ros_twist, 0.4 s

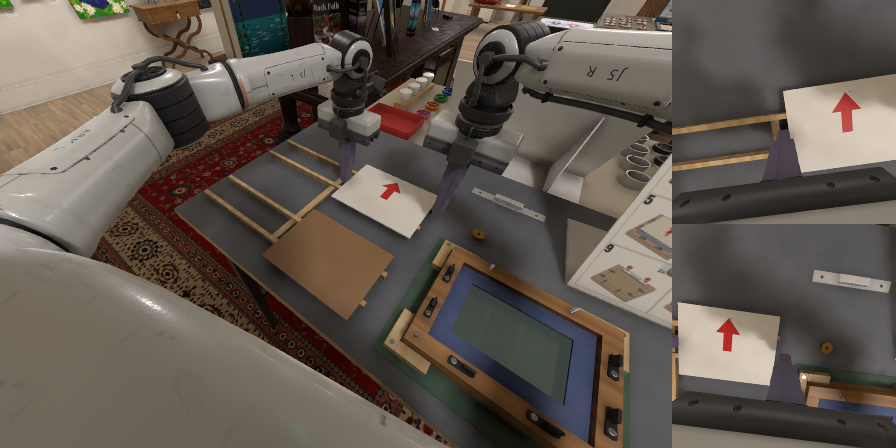R 548 -3 65, 0 0 -100, -21 -98 0, 0. L 591 225 24, 0 -1 -100, -20 -98 1, 0. Base. Camera 139 34 420, 58 28 -77, 44 -90 0

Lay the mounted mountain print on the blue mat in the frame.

right_twist: {linear: {x: -0.002, y: 0.004, z: -0.051}, angular: {x: 0.00, y: 0.00, z: 0.01}}
right_gripper: {position: 0.000}
left_twist: {linear: {x: 0.004, y: 0.002, z: 0.000}, angular: {x: 0.00, y: 0.00, z: 0.00}}
left_gripper: {position: 0.000}
cmd_vel: {linear: {x: 0.000, y: 0.000}, angular: {z: 0.000}}
